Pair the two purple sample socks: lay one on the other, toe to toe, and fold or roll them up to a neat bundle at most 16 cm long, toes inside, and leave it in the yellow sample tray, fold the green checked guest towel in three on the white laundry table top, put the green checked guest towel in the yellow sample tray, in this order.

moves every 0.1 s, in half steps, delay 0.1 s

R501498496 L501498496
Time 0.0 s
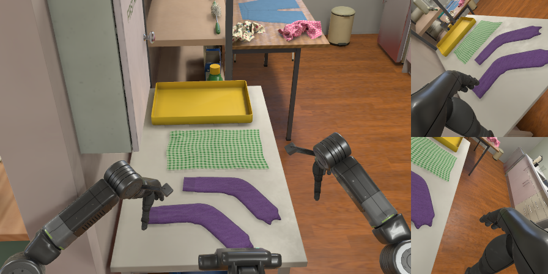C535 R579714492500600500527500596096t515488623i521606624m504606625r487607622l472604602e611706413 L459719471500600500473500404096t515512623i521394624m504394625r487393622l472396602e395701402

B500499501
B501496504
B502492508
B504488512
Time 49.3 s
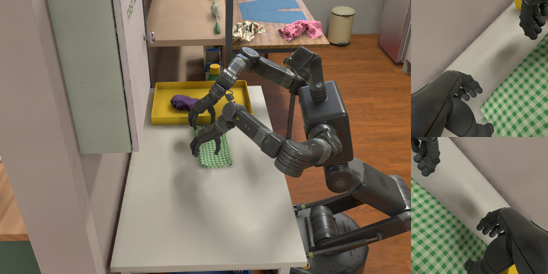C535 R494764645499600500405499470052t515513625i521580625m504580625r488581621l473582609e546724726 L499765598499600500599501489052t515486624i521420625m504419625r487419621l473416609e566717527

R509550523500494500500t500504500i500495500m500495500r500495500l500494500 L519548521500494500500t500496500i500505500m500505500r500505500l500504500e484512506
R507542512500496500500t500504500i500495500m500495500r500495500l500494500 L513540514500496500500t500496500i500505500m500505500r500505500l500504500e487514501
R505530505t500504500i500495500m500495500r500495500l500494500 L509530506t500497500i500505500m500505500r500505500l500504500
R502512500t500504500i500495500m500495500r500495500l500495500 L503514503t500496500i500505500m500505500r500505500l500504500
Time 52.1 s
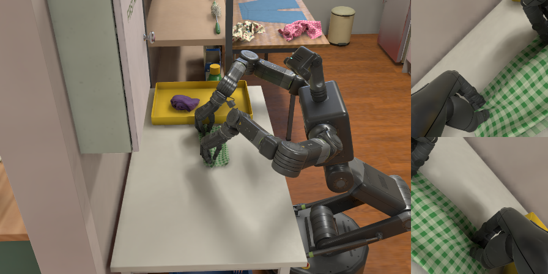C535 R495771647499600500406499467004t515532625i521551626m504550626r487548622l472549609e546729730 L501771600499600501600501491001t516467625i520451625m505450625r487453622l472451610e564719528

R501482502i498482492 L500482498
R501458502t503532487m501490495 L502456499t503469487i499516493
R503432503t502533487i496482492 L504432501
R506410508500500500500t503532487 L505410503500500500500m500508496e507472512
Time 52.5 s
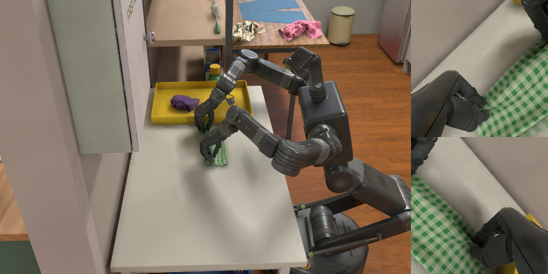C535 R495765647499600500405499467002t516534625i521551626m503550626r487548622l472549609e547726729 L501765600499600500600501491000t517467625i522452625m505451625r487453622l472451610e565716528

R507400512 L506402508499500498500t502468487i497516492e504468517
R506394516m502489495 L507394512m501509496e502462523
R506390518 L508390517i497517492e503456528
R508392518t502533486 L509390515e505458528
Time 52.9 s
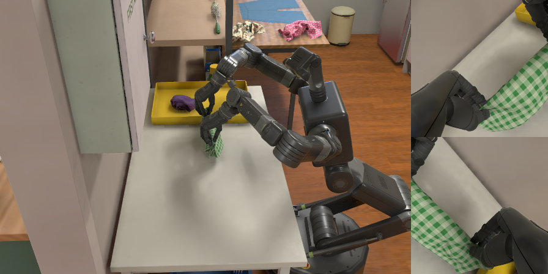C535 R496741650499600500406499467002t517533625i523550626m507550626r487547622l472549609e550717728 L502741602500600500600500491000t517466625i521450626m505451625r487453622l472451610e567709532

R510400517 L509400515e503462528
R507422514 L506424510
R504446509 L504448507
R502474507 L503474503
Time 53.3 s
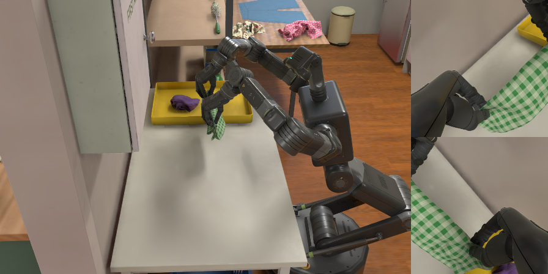C535 R497728652499600500406499467002t517534625i523550626m507550627r488547622l472549609e553710726 L503728604500600500600500491000t517466625i520450625m505451625r487453622l472451610e568702537

R501492504
L500500500
hold
hold
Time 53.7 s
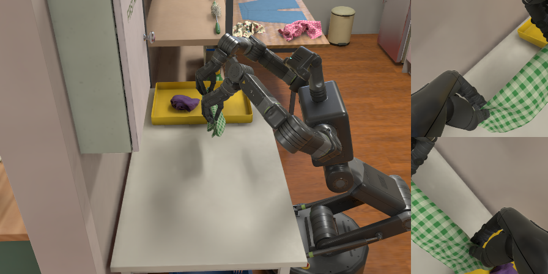C535 R497727652500600500406500467002t517534625i523550626m507550627r488547622l472549609e553709725 L503727604500600500600500491000t517466625i520450625m505451625r487453622l472451610e568701538

hold
B499499497
B497494487
B494486472
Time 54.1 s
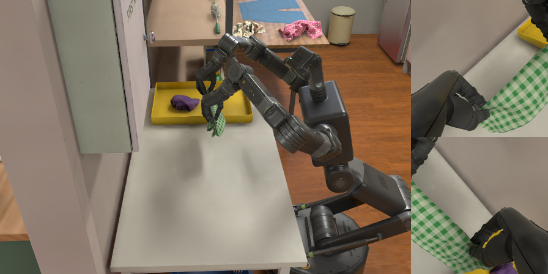C535 R498727655500600500405500469002t517534625i523550626m507550627r488547622l472549609e555709727 L503727608501600500599500489000t517466625i520450625m505451625r487453622l472451610e567701539

B490477455
B486470441
B484466433
B483464429
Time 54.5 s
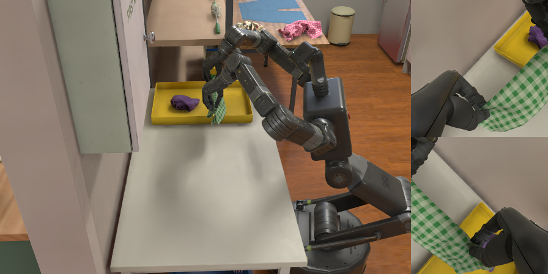C535 R508727687500600500401500484002t517534625i523550626m507550627r488547622l472549609e576709751 L505727640500600500597499474000t517466625i520450625m505452625r487453622l472451610e558701563

B483465430
B484468436
B487474446
B490480459
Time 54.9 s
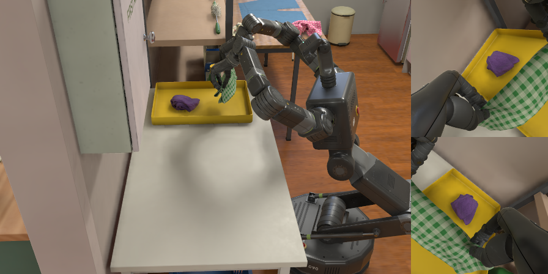C535 R527727724499600500400499503002t516533625i523550626m507550627r488547622l472549609e605709772 L516727677500600499590500457000t517466625i520450625m505452625r487453622l472451610e552701591

B494488476
hold
hold
hold
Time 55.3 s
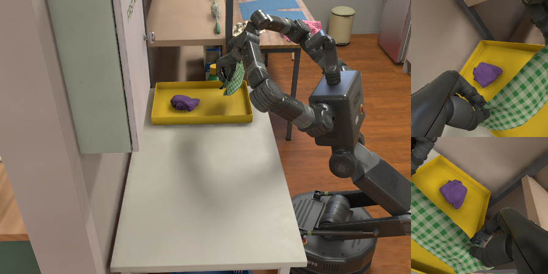C535 R532727730499600500400499507002t516533625i523550626m507550627r488547622l472549609e612709776 L519727685500600499588500453000t517466625i520450625m505452625r487453622l472451610e552701598

hold
hold
R505496503 L505496503
R504498501
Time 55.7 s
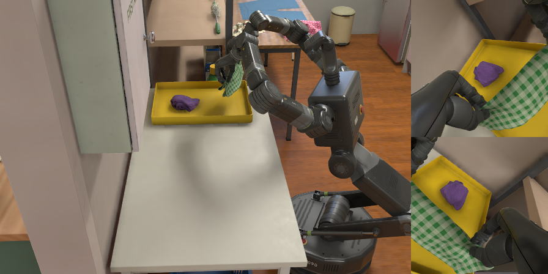C535 R532727730500600500400500507002t516533625i523550626m507550627r488547622l472549609e612709776 L519727685500600500588500453000t517466625i520450625m505452625r487453622l472451610e552701598

hold
R501506502502494500500 L508506500502494500500
R502516509504488501500 L520516503504488501500
R500530515506480501500 L535530507506480500500
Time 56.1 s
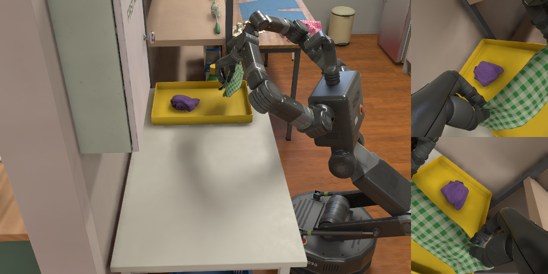C535 R531730731499600502400499502002t516533625i523550626m507550627r488547622l472549609e612711777 L521730685500600501591501458000t517466625i520450625m505452625r487453622l472451610e552701598

R499542518508472502500 L545540511508472500500
R497550520508468502500 L548548512509468498500
R493552519508470502500 L540550512508470500500
R482554514506478501500 L516552508506478500500e491504512
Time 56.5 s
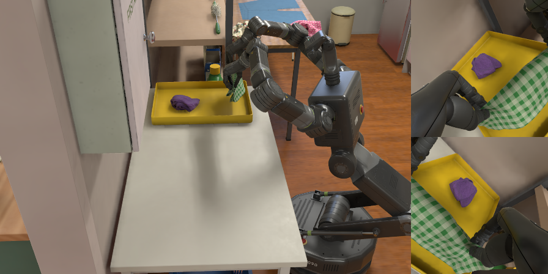C535 R530738734497600507401499483002t516533625i523550625m507550627r488547622l472549609e612718782 L528738687500600507597502475000t517466625i520450625m505452625r487453622l472451610e554699598

R467556508501486502500 L489556503502488500500e481518510
R454556503 L465558499
R449556499498498500500 L453558498498498500500
R452550500498500500500 L451552498
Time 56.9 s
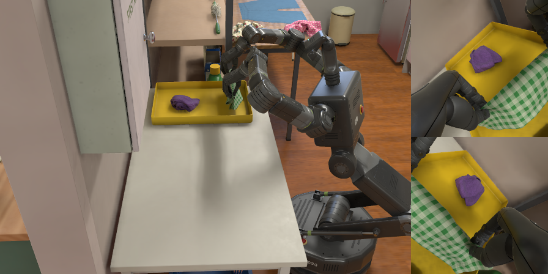C535 R522750735497600507403498477002t517533625i523550626m507550627r488547622l472549609e608725782 L523750688499600507598502481000t517466625i520450625m505452625r487453622l472451610e550703600

R457546499496502499500 L455546497496500501500
R461542500494502500500 L459540498496500501500
R463540501494500500500 L461540498493500502500
R466538504 L465538499
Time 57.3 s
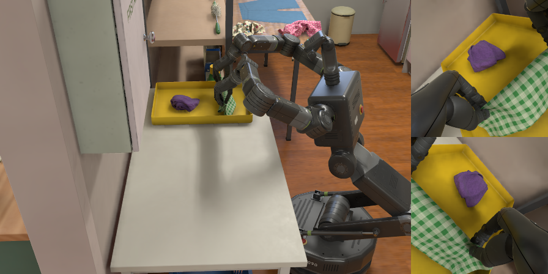C535 R512760735497600503403498477002t517533625i523550626m507550627r488547622l472549609e603731779 L513760688499600504598502481000t517466625i520450625m505452625r487453622l472451610e547707601

R471536501496500499500 L469536500496500501500
R489530501496500499500 L486530499496500501500
R508526502 L506528500e490512508
R524524504498500501500 L522524502498500501500e492508506
